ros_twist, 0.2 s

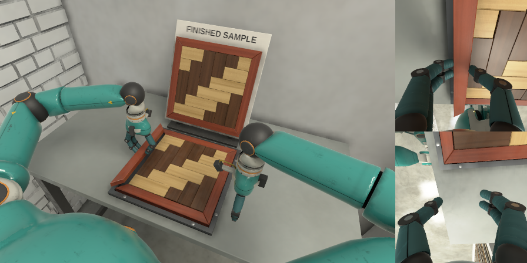R 364 -225 122, 0 0 -100, 100 -2 0, 70, tips 0 -44 145, 12 43 146, -12 43 147. L 483 155 62, -1 0 -100, -2 -100 0, 24, tips 0 21 145, 12 -20 146, -12 -20 146. Base. Camera -3 -226 680, 71 25 -66, 36 -93 3

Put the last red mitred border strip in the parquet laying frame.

right_twist: {linear: {x: 0.000, y: 0.000, z: 0.000}, angular: {x: 0.00, y: 0.00, z: 0.00}}
right_gripper: {position: 0.070}
right_thumb: {thumb_x: 0.000, thumb_y: 0.000, thumb_z: 0.000}
right_index: {index_x: 0.000, index_y: 0.000, index_z: 0.000}
right_middle: {middle_x: 0.000, middle_y: 0.000, middle_z: 0.000}
left_twist: {linear: {x: 0.009, y: 0.007, z: -0.029}, angular: {x: 0.00, y: 0.13, z: 0.04}}
left_gripper: {position: 0.010}
left_thumb: {thumb_x: 0.000, thumb_y: 0.000, thumb_z: 0.000}
left_index: {index_x: 0.000, index_y: 0.000, index_z: 0.000}
left_middle: {middle_x: 0.000, middle_y: 0.000, middle_z: 0.000}
cmd_vel: {linear: {x: 0.000, y: 0.000}, angular: {z: 0.00}}
